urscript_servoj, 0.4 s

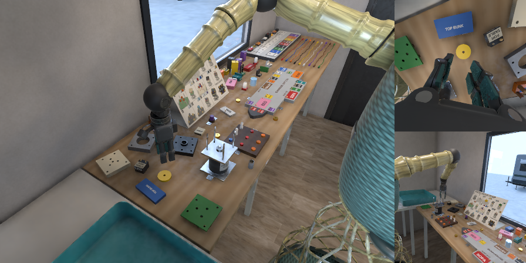R joints 108 4 55 89 -67 -59 19, 722 160 131, -1 -1 -100, 80 -60 -1, 40. Torso joints 712. Base. Camera 283 644 744, 41 -66 -63, -85 -53 0
servoj([1.8875, 0.0665, 0.9585, 1.5531, -1.1723, -1.0318, 0.3388])
rq_move(163)
set_torso([0.712])
set_base([0.000, 0.000, 0.0000])

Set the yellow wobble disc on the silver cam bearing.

servoj([1.8250, 0.0385, 0.9449, 1.4998, -1.2159, -1.0012, 0.2489])
set_base([0.000, 0.000, 0.0001])
